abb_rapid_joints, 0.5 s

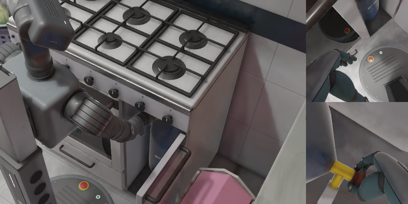R joints 29 -1 -40 27 -104 -42 56, 591 -169 554, 66 -73 -18, 74 67 1, 22, tips 22 32 122, 23 64 124, 5 75 126, -10 43 56, -22 42 51. L joints 3 31 -60 143 16 -111 73, 147 53 634, -55 -7 -83, -84 1 55, 96, tips 15 12 123, 21 -106 124, 4 -106 125, -13 -107 122, -28 -104 102. Torso joints 561. Camera -427 -754 1917, 53 39 -75, 62 -78 3
T_ROB_R: MoveAbsJ [29.1,-1.2,-40.2,26.8,-103.9,-42.4,56.2], vmax, fine, tool0;
T_ROB_R: g_MoveTo 22.4;
T_ROB_R: Set_thumb [21.7,32.3,122.1];
T_ROB_R: Set_index [22.6,64.1,123.9];
T_ROB_R: Set_middle [5.1,75.2,125.8];
T_ROB_R: Set_ring [-10.3,42.7,56.0];
T_ROB_R: Set_little [-21.9,41.7,51.1];
T_ROB_L: MoveAbsJ [3.0,30.8,-60.4,142.6,16.4,-110.6,72.8], vmax, fine, tool0;
T_ROB_L: g_MoveTo 96.0;
T_ROB_L: Set_thumb [15.0,12.2,123.0];
T_ROB_L: Set_index [21.1,-105.7,124.2];
T_ROB_L: Set_middle [4.3,-105.9,125.5];
T_ROB_L: Set_ring [-12.6,-106.9,121.5];
T_ROB_L: Set_little [-28.2,-104.4,102.2];
Set_torso [561.1];

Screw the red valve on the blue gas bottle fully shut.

T_ROB_R: MoveAbsJ [29.0,-1.7,-39.3,27.3,-103.1,-42.3,54.4], vmax, fine, tool0;
T_ROB_R: g_MoveTo 24.7;
T_ROB_R: Set_thumb [21.7,31.1,122.1];
T_ROB_R: Set_index [22.5,65.3,123.9];
T_ROB_R: Set_middle [4.6,77.1,125.9];
T_ROB_R: Set_ring [-10.4,42.9,55.6];
T_ROB_R: Set_little [-21.4,41.7,51.1];
T_ROB_L: MoveAbsJ [3.0,30.9,-60.4,142.5,16.4,-110.5,72.8], vmax, fine, tool0;
T_ROB_L: Set_thumb [15.0,11.9,123.1];
T_ROB_L: Set_middle [4.4,-105.9,125.5];
